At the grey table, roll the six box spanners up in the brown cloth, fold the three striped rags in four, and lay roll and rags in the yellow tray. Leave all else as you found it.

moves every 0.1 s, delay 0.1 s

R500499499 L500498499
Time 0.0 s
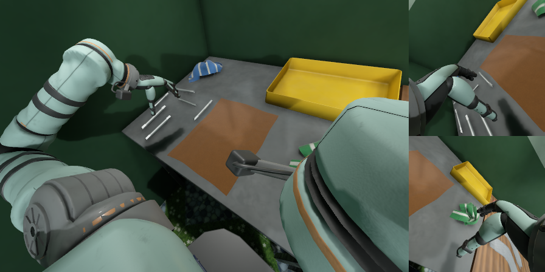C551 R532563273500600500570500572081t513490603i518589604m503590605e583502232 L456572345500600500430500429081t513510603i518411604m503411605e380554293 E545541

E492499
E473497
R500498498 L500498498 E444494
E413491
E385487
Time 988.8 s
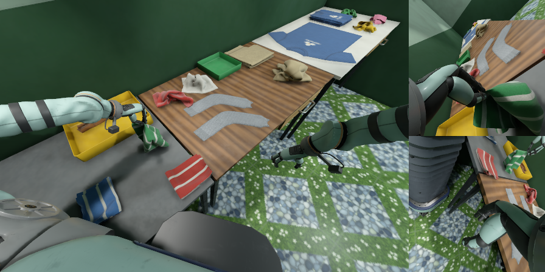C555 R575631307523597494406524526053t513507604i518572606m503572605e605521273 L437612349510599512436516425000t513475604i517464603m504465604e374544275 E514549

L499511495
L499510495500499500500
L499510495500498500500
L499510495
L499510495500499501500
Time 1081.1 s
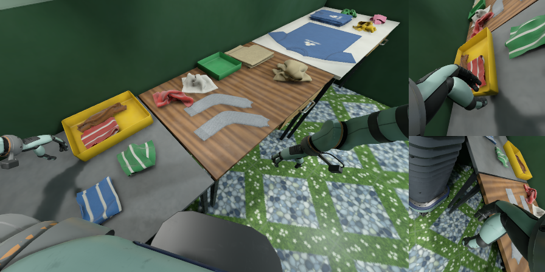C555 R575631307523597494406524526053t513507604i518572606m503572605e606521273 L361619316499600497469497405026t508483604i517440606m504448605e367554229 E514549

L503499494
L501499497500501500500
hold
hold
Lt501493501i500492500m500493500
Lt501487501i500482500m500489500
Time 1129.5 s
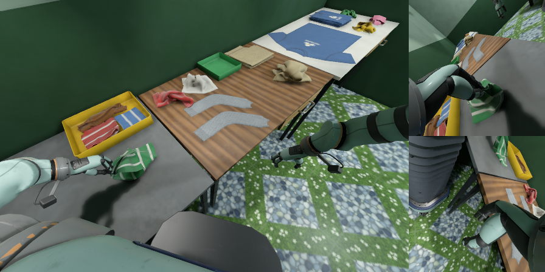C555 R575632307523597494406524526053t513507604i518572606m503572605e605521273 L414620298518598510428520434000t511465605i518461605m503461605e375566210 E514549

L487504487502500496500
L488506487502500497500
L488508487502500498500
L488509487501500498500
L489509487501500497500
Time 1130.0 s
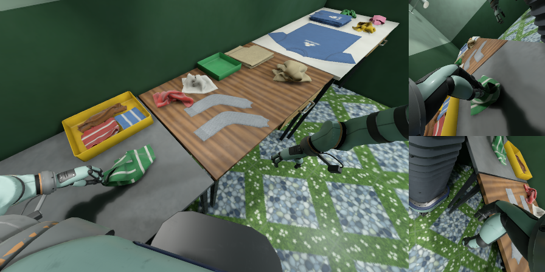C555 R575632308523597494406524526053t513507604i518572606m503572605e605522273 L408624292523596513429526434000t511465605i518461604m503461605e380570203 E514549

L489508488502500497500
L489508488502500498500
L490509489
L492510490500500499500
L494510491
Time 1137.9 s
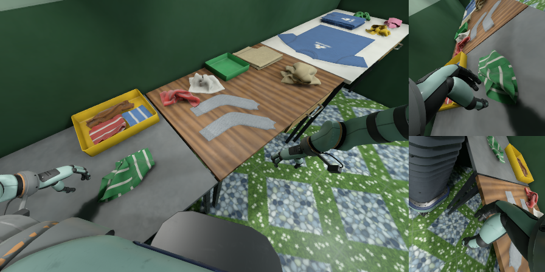C554 R575634310523597494406524525053t513507604i518572606m503572605e606524276 L395622291500600500453500412031t508486605i518438605m504446605e385576199 E514549

L507499508501503500500 B500500513
L507499508500503500500 B500500513
L507498509500503500500 B499500514
L508498509500503500500 B499500515
L509498509500503500500 B500500516
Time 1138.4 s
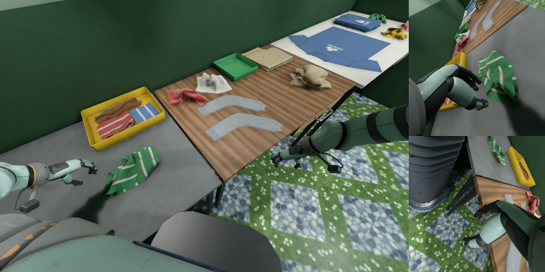C554 R576635314523597494406524525053t513507604i518572606m503572605e607525279 L399623299500600500449500414031t508486605i518438605m504446605e383578208 E514549

L509498510500503500500e495507514 B500500517
L510499512500503500500e495507514 B500500518
L511499511500504500500 B500500518
L511498511501504500500 B500500519
L511498511501504500500 B500500520
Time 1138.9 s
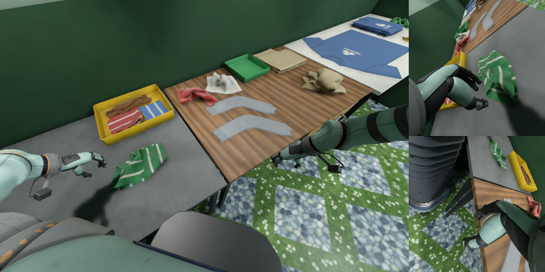C555 R570637309523597494406524525053t513507604i518572606m503572605e601526274 L399625301500600500444500417031t508486605i518438605m504446605e374581211 E514549

L512498511500504500500 B500500520
L513498512500504499500 B500500520
L513498513500504499500 B500500521
L513499512500504500500 B499500522
L514499512501504500500 B499500522
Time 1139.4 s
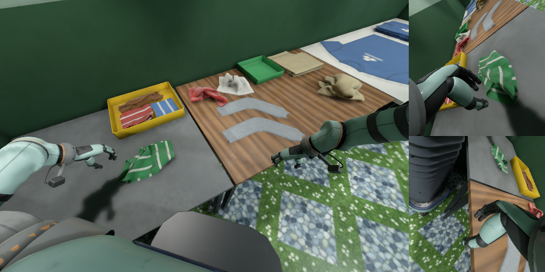C555 R569633310523597494406524524053t513507604i518572606m503572605e600523275 L404621308501600500437500422031t508486605i518438605m504446605e370579221 E514549

L514498511501504500500 B500500522
L515498512500505500500 B500500523
L516498513500505500500 B500500524
L516498512500504500500 B500500524
L516498512500504500500 B500500524
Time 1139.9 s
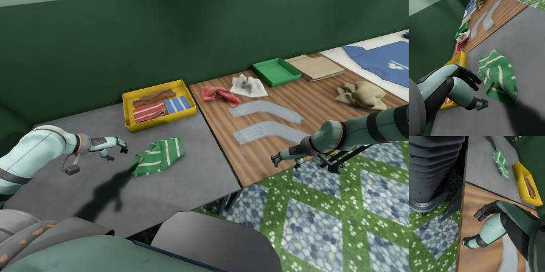C554 R573632310523597494406524524053t513507604i518572606m503572605e605522275 L417620315500600500431500428031t508486605i518438605m504446605e372578232 E514549

L517498511501505500500 B500500524
L517498511501505500500 B499500524
L517498511500505500500e502506522 B499500524
L517498510500505499500e503506522 B500500524
L518498511500505499500e503504522 B500500524
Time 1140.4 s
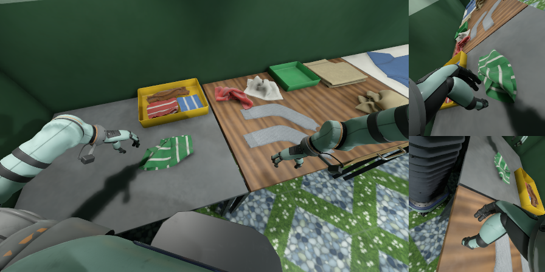C554 R576633309523597494406524525053t513507604i518572606m503572605e607522274 L429621323500600500424500435031t508486605i518438605m504446605e375580246 E514549

L518498511500505500500 B500500524
L518498510501504500500 B500500525
L518499509501504500500 B500500525
L519498508500505500500 B500500524
L519498508500505500500 B499500524
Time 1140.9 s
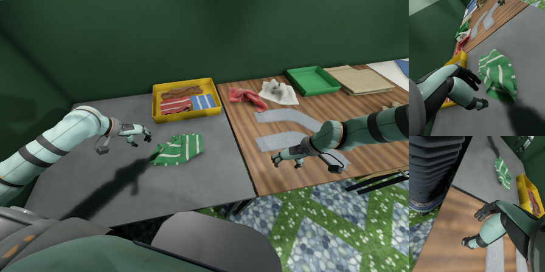C554 R572634310523597494406524524053t513507604i518572606m503572605e603524275 L435622329500600500419500441031t508486605i518438605m504446605e373583257 E514549

L518498508500505499500 B499500524
L518498508500505499500 B500500523
L519498508501504500500 B500500523
L519498507501504500500 B500500523
L518498506500504500500 B500499523
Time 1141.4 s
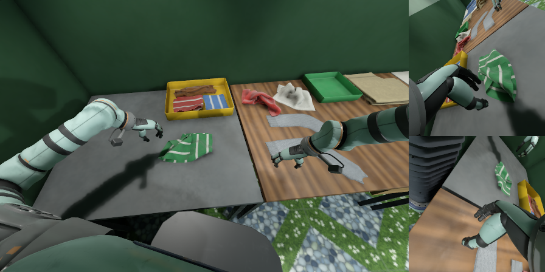C554 R573633311523597494406524524053t513507604i518572606m503572605e604523276 L446621335500600500414500449031t508486605i518438605m504446605e378584270 E514549

L517498506500504500500 B500499522
L518498505500505500500 B500500522
L518499505500504500500 B500501521
L516499505500504500500 B499500520
L516498504500504499500 B499500520
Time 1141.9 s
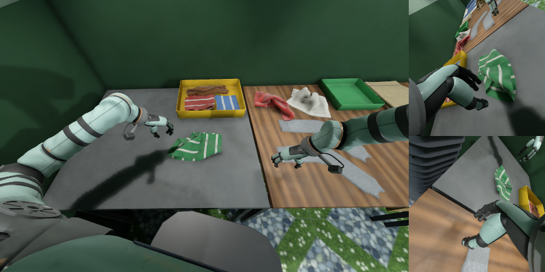C554 R575633313523597494406524524053t513507604i518572606m503572605e606523280 L459621342500600499410500457031t508486605i518438605m504446605e387587282 E514549

L516497503501504499500 B500500520
L516498503501504500500 B500500519
L515499504500503500500 B500500518
L515498503500503500500 B500500517
L514498502500503500500 B500500517
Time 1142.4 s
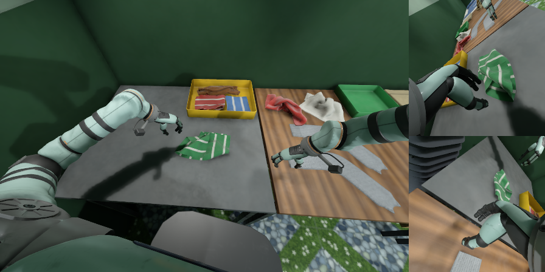C554 R570632306523597494406524525053t513507604i518572606m503572605e601522271 L462620338500600500407500464031t508486605i518438605m504446605e387588283 E514549

L513498502500503500500 B500500516
L513499502501503500500 B500500515
L512498502501503500500 B500500515
L511498501500503500500 B500500514
L511498501 B499500513
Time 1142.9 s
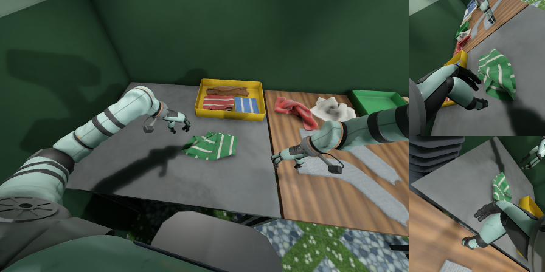C555 R576637310523597494406524525053t513507604i518572606m503572605e607526276 L476624344500600500405500470031t508486605i518438605m504446605e399594292 E514549

L510498501500502500500 B499500512
L509499500500503500500 B500500511
L509499500e510505504 B500500510
L508498501500502500500 B500500509
L507498500 B500500508
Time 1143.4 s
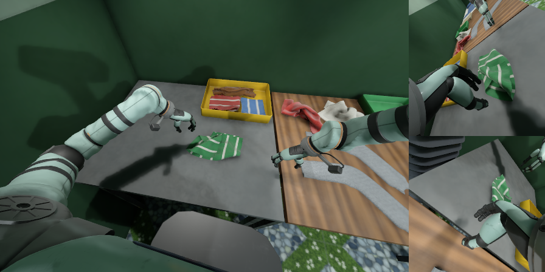C555 R577637310523597494406524525053t513507604i518572606m503572605e608526275 L481625345500600500404500474031t508486605i518438605m504446605e403595296 E514549

L506499500500501500500 B500500507
L505498500501501500500 B500500506
L504498499 B500500505
L504499499500501499500 B500500504
B500500503
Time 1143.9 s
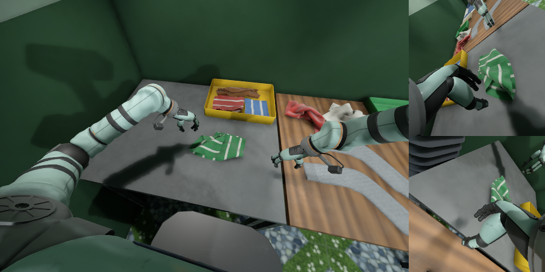C555 R577637309523597494406524526053t513507604i518572606m503572605e607526275 L484625345500600500403500476031t508486605i518438605m504446605e406595297 E514549

L502498499 B500500503
hold
hold
hold
R499499501t500506500i500496500m500495500 L501499498500498500500t505493500i500504500m500496500
R497499503500499501500t500512500i500490500m500489500 L503500497500495500500t505492499i499502500m500497500
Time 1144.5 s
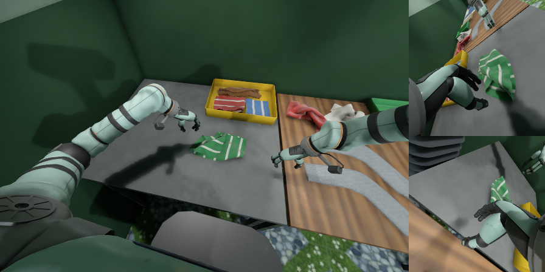C554 R574632309523597494406524526053t513507604i518572606m503572605e605521274 L482619345501600500403501476031t508486605i518438605m504446605e404590296 E514549

R495500506500499502500t500513500i500489500m500488500 L505502496500491500500t504495500m500496500
R493500508501499502500t500510500i500489500m500489500 L507503495500488500500t501497500i500501500m500499500
R492501510501499502500t501507499i500495499m500498499 L508503494500486500500t501493498i500505499m500502499
R491501512501498503500t500499500i500498500m500499500 L509504493499484501500t500499500i500501500m499500500
R491501512501498503500t500499500i500498500m500499500 L510505493499483501500t500501500i500501500m500499500
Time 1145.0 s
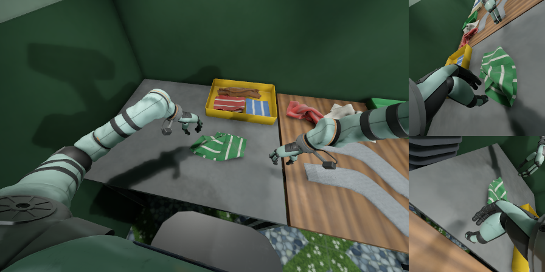C554 R571632313520598494405521524026t513520604i518559605m503559605e604524276 L485621343501600500409501459023t513478604i518441605m504443605e404593295 E514549

R491501512501498503500t501511497i500490498m500494499 L510505493500483500500
R491500512501498503500t500501500i500498500m500498500 L509505493500483500500
R491501512501498503500t500506499i500496499m500498500 L509505493499483500500
R491501512501499503500t499496502i500504501m500501501 L510504493499484500500
R491501512501499503500 L510504493500484501500e517514496
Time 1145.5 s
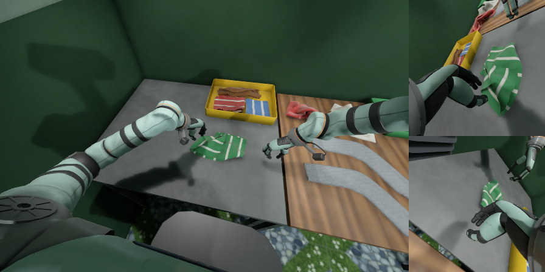C555 R568639322514599496403515520017t513525603i518554605m503556605e605536280 L494630340501600498429499429024t513479604i518442605m504442605e413605294 E514549

R491501512501498503500 L509505493500483501500
R491501511501498503500 L509504493500483500500
R491500511501498503500 L509504493500483500500
R491501512501498502500 L510505492500483501500
R490501512501499502500 L510505493500484501500
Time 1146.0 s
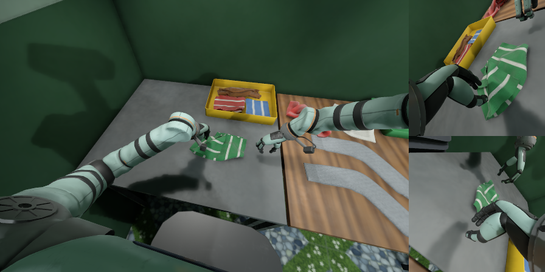C555 R564640328509600497402509517022t512522605i518556605m503557605e603541283 L499633337501600497453498412024t513479604i518442605m504442605e421611291 E514549

R490501512501499503500 L509504493499484500500
R491500512501498503500 L509504493499483500500
R491501511501498503500 L509505493500483501500
R491501512501498503500 L509505493500484501500
R491501512501498503500 L510505493500484500500
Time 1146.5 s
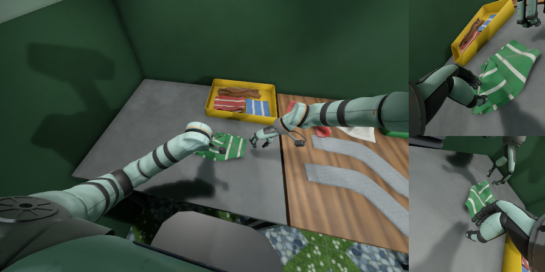C555 R558642336504600499401504514022t512522605i518557605m503557605e599547286 L504637333501600496484496401024t513479604i518442605m504442605e435618286 E514549

R490500512501499503500 L510505493500483500500
R490501512501499503500 L509504493499483501500
R491501512501498503500 L509504493499484501500e527505488
R491501512501498502500 L509505493500484501500e525503489
R491501511501499502500 L508504493500485500500e524502488
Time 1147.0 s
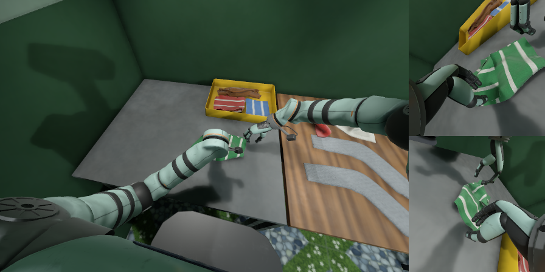C555 R553643343498600500401498511022t512522605i518557605m503557605e593555289 L510640330501600495516495401024t513479604i518442605m504442605e451623278 E514549

R492500509501499502500 L507503494500487500500e521501490
R494499506 L505502496500490501500e515499495
R496499504500499501500 L503501497500494500500e508499499
L501500498
L500499499500499500500
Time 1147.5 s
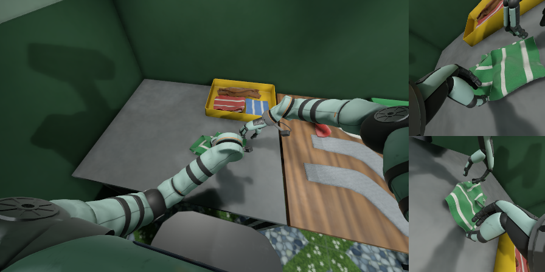C555 R549644348495600500400495508022t512522605i518557605m503557605e587560290 L513642328502600495537495407024t513479604i518442605m504442605e460624273 E514549

hold
hold
L499499499
hold
R499498499 L498499499
R498498499 L498499500
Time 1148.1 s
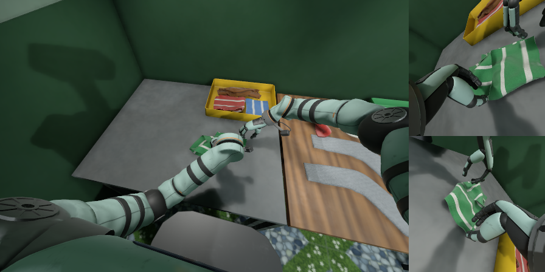C555 R549644348495600500400495508022t512522605i518557605m503557605e587560290 L513643328502600495538495408024t513479604i518442605m504442605e461624273 E514549

hold
hold
hold
R500500499 L499500499
R499501499 L499501499
R499502498 L499503499
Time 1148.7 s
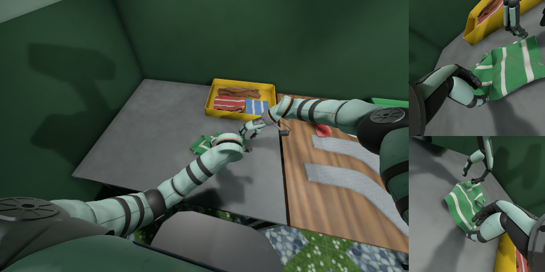C555 R549644349495600500400495508022t512522605i518557605m503557605e587561291 L513643328502600495538495408024t513479604i518442605m504442605e460624273 E514549

R499504498 L499505499
R499506498 L500506499
R499507498 L500506499
R499506498 L500507499
R499506497 L499507499
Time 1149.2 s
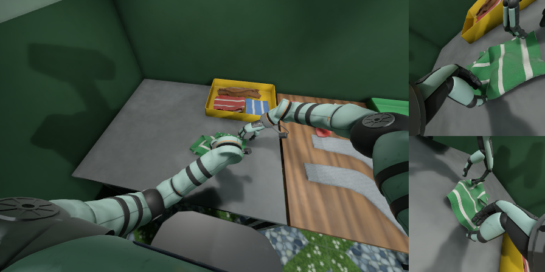C555 R549648348495600500400495508022t512522605i518557605m503557605e586564290 L513647328502600495538495408024t513479604i518442605m504442605e459624273 E514549

R499506498 L499506500
R499505498 L499505500e495498506
R499503498 L500503499
R499501498 L500502499
R499500498
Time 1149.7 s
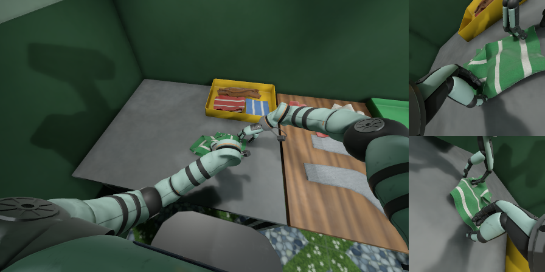C555 R548651348495600500400495508022t512522605i518557605m503557605e585567290 L513651328502600495538495408024t513479604i518442605m504442605e456624274 E514549

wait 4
L500498499
hold
hold
Rt500502500i500499500m500499500 Li500499500
Rt500507500i500495500m500495500 Lt500496500i500504500m500504500
hold
Rt500507500i500495500m500495500 Lm500504500
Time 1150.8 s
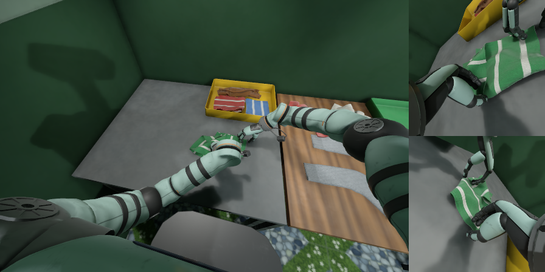C555 R548652348495600500400495508019t513524605i518555605m503555605e585567290 L513651328502600495538495408023t513478604i518443605m504443605e456624275 E514549

Rt500506500i500495500m500494500 Lt500497500i500504500m500504500
Rt500506500i500495500m500494500 Lt500497500i500504500m500504500
Rt500506500i500494500m500494500 Lt500497500i500504500m500504500
Rt500506500i500494500m500494500 Lt500497500i500504500m500504500
R500499499t500507500i500494500m500494500 Lt500497500i500504500m500504500
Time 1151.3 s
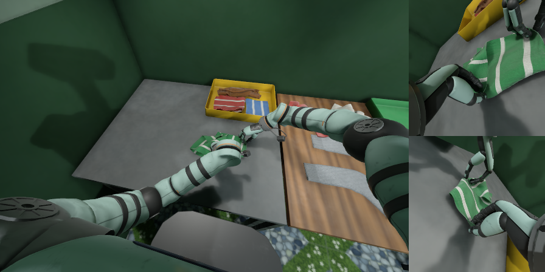C555 R548652348495600500400495508000t513534605i518547606m503546606e585567290 L513651328502600495538495408010t513473604i518450605m504450605e456624275 E514549

Rt500507499i500493499m500494499 Lt500497500i500504500m500504500
Ri500493498m500493499 Lt500497500i500505500m500505500
Rt502521493i499488496m501494497 Lt500496500i500505500m500505500
Rt504533485i497481491m501490494 Lt500496500i500505500m500505500
Rt505541477i496475486m502487492 Lt500496500i500506499m500505500
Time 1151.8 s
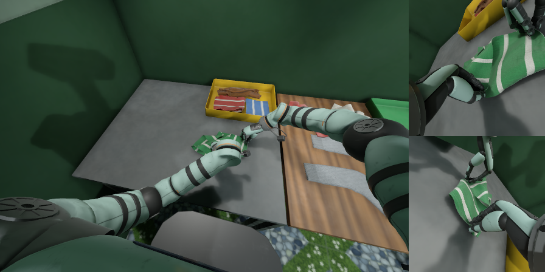C555 R548651348495600500400495508000t513534606i519543606m503542606e585567290 L513651328502600495538495408001t513469604i518455606m504456605e457624275 E514549

Lt500495500i500506498m500505500
Rm502491494 Lt500494500
Lt500493500
Lt500492499
Lt501488496i499504499m500504498
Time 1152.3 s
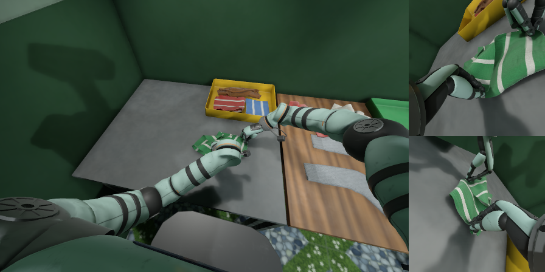C555 R549652348495600500400495508000t514539605i519544606m504538604e585567290 L513651328502600495538495408000t512466606i518460605m504461606e456624275 E514549

Lt503474489i498514494m501509495
Lt505464480i497522488m501513492
Lt506464479i497524486m502513492
Lt507466480
Rt504535479 Li497520488
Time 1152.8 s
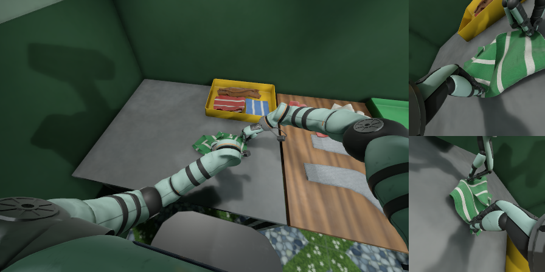C555 R549652348495600500400495508000t515540605i519545606m504536603e585567290 L513651328502600495538495408000t511460604i517462604m503461606e456624275 E514549

Rm500495497
hold
Rt506532480
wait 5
R499498499 L499497500
R499497499 L499496500
R499495499 L499494500
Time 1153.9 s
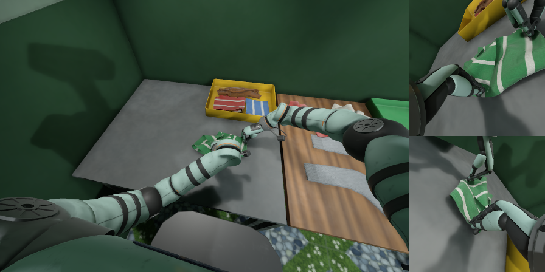C555 R548651348495600500400495508000t512543603i519545606m504532600e585567290 L513650328502600495538495408000t511459604i518462604m503461606e457624275 E514549

R499492498 L498492501
R499490498t507527483 L498490501
R499490499t507526483i496477487 L498489501
R500490499 L498489502
R499490499 L498489502
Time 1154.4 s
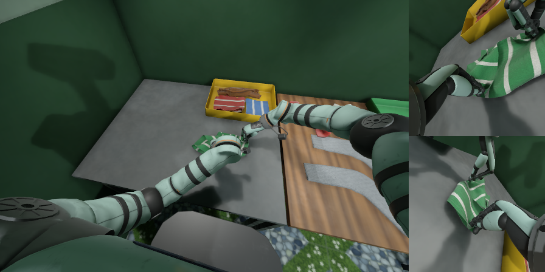C555 R548648348495600500400495508000t511548602i519541605m504533600e586564290 L512647329502600495538495408000t511459604i518462604m503461606e458624274 E514549

R499490499 L498489502
R499490498 L498490502
R499491499 L498490501
R499492499 L498491501t502504500i500496501m500497499
R499493499 L499493501t501504501m500497500
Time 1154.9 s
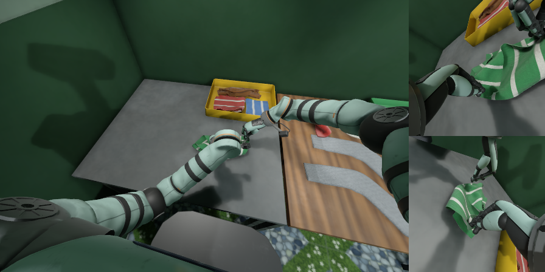C555 R548644348495600500400495508000t511549601i518539604m504533600e588560290 L511641330502600495538495408000t511459604i518462604m503461606e460623274 E514549

R499495499 L499495500t501504500i501497501
Lt501497498i500502499m500501499
Lt501500499i501501500m500500499
Lt501499499i500501500m500501499
Lt501498499i500501500
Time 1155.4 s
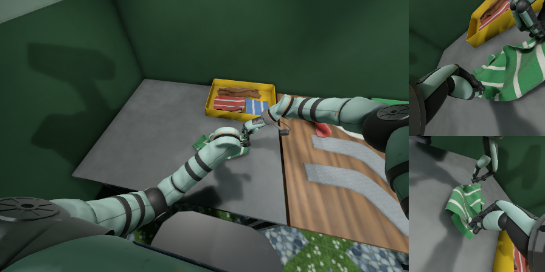C555 R548642348495600500400495508000t511549601i518539604m504533600e588559290 L511640331502600495538495408000t511461603i519459605m503458605e461623274 E514549

Lt500499499m500501500
L500499499501502500500t500504501i501497501m500496501e495499507
L501501499501503500500t500514501i501488502m499489501
L502503500501505500500t500520501i501483502m499481502
L504504500502507501500t500517500i500483500m500485500
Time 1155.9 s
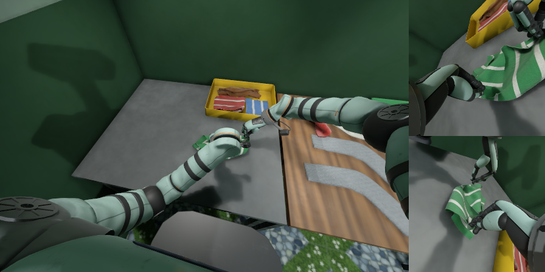C555 R548642348495600500400495508000t511549601i518539604m504533600e588558290 L511640331502600496536496407000t511465604i520455606m503454606e459623275 E514549

L504504500502508501500i499488499
L504504500502508500500t501504500i499493498m501497499
L503503500502506500500i499497498
L501501500501504500500
L501500499i499500499m501500499
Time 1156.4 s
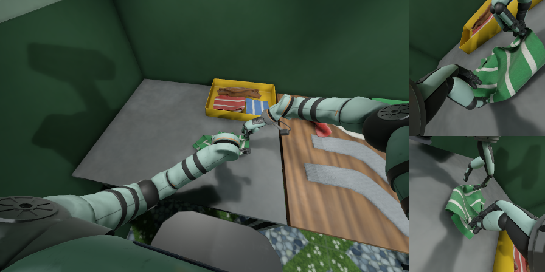C555 R548642348495600500400495508000t511549601i518539604m504533600e588558290 L514643331500600500523500403030t512482604i519439606m503439606e454622280 E514549

Lt501499501
hold
hold
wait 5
L499499499
L499501499
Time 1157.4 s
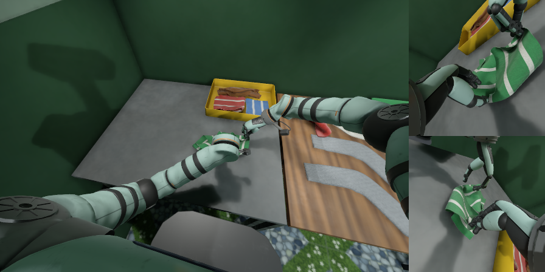C555 R548642348495600500400495508000t511549601i518539604m504533600e588558290 L514643331500600500521500402029t513481605i518440605m504440605e453622280 E514549

L499503499
L500505499
L500506499
L499506499e495497505
L499506499
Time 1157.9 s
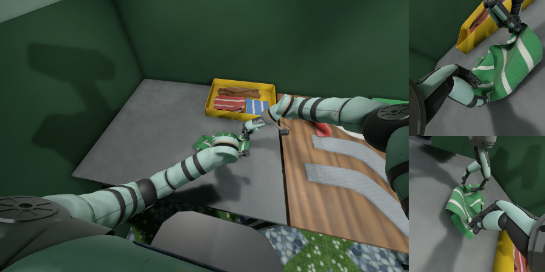C555 R548642348495600500400495508000t511549601i518539604m504533600e588558290 L514647331500600500521500402029t513481605i518440605m504440605e452622280 E514549

L499506500
L500506500
L500505499
L500503499
L500502499
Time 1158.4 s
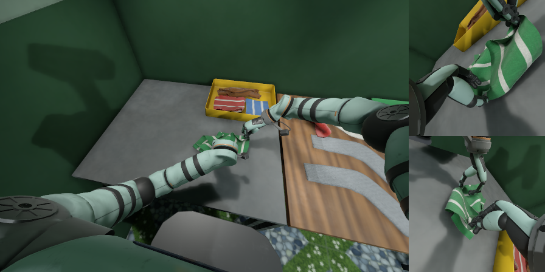C555 R548642348495600500400495508000t511549601i518539604m504533600e588559290 L514651331500600500521500402029t513481605i518440605m504440605e450621282 E514549

hold
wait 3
Lt500495499i500503500m500503500
Lt500494499i500504500m500504500
L499498500i500504500m500504500
Lt500496500i500504500m500504500
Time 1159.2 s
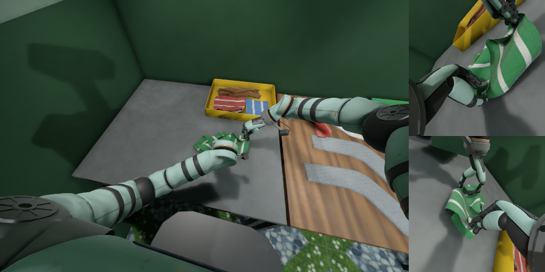C555 R548642348495600500400495508000t511549601i518539604m504533600e588559290 L514651331500600500521500402024t513478604i518442605m504442605e450621282 E514549

Li500504500m500504500
Lt500497500i500504500m500504500
Lt500496500i500504500m500504500
Lt500496500i500504500m500504500
Lt500496500i500505500m500504500
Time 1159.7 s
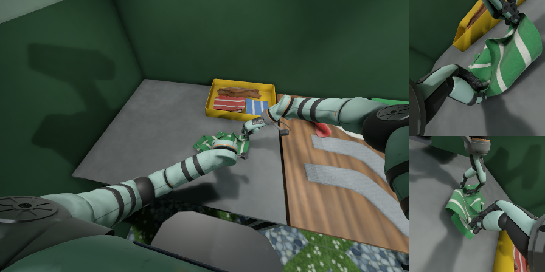C555 R548642348495600500400495508000t511549601i518539604m504533600e588559290 L514651332500600500521500402014t513474604i518447605m504447605e450621282 E514549

Lt500496500i500505500m500505500
Lt500496500i500505500m500505500
Lt500495500i500505500m500505500
Lt500495500i500505500m500505500
Lt500495500i500506499m500505500
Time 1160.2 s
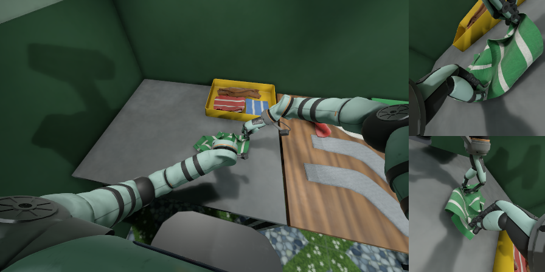C555 R548642348495600500400495508000t511549601i518539604m504533600e588559290 L514651332500600500521500402002t513468605i518454606m504454605e450621282 E514549

Lt500494500i500507499m500505500
Lt500492499i499507498m500506500
Lt501491497i499506498m500503498
Lt501483494i498510496m500506496
Lt502475491i498515493m500509495
